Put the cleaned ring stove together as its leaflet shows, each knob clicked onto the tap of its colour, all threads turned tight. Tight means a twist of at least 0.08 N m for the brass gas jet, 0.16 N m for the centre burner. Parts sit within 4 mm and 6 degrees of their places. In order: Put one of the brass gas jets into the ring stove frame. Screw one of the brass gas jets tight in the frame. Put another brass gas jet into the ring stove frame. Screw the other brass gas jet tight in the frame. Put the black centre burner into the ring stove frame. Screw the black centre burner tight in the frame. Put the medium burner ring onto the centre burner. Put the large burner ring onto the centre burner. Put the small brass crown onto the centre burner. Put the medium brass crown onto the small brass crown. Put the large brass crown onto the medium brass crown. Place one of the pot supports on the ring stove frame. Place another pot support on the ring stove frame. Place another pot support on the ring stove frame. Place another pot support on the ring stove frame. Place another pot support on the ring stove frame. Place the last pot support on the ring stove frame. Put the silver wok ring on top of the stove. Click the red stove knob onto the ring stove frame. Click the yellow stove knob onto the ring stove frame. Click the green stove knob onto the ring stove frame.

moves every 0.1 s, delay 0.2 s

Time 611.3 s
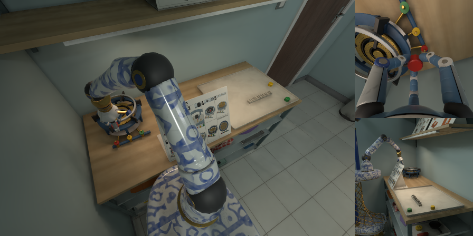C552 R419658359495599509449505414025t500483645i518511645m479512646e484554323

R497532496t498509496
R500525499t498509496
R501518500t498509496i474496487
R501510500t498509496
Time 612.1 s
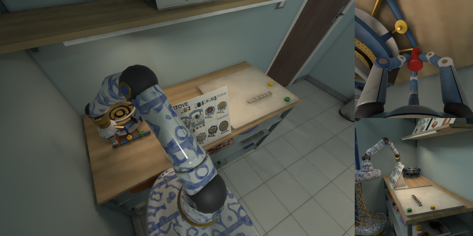C552 R416675355495599509449505414025t500483645i518511645m479512646e478561326

Rt498509496
R500500500t498509496
R500500500499500499500t498509496
R501501501498500497500t498509496
R501502501498500497500t498509496
R501503501t498509496
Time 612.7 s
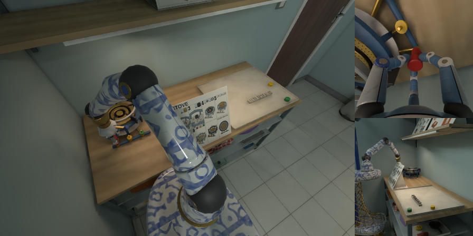C552 R416675355496600508449505414025t500483645i518511645m479512646e477562326

R501504500t498509496
R501505500t498509496
R500505500t498509497
R500505500t498509497
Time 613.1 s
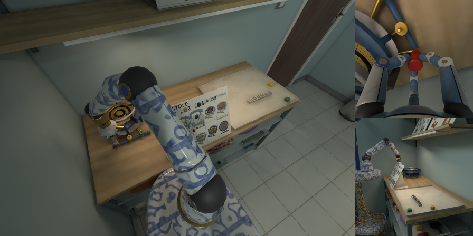C552 R416677355498600507449505414025t500483645i518511645m479512646e477563327

R500505500t498509496
R500505500t498509496
R500505500t498509496
R500505500t498509496m534489479
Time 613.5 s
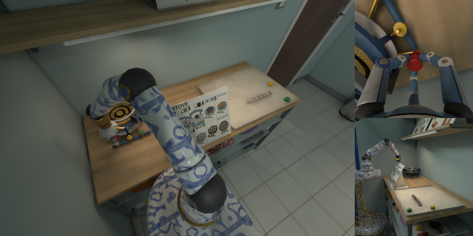C552 R416679355498600507450505414025t500483646i518511645m479512646e476565328

R500506500t498509496
R500508500t498509495m533489479
R500510500t498509495
R500512500t498509496
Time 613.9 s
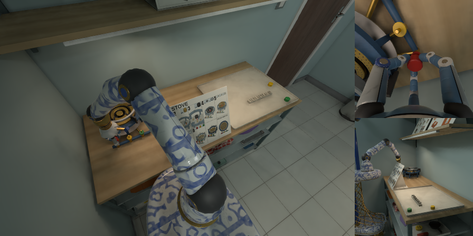C552 R416680355497600507449505414025t500482646i518510645m480512646e475565328

R501513500t500517490i477487486m526485485
R500500500
hold
hold
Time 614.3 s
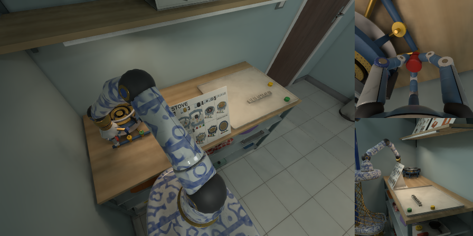C552 R416680355497600507449504414025t500482645i518508644m479511645e475565328

hold
hold
hold
R501498500499500500500
R501496500
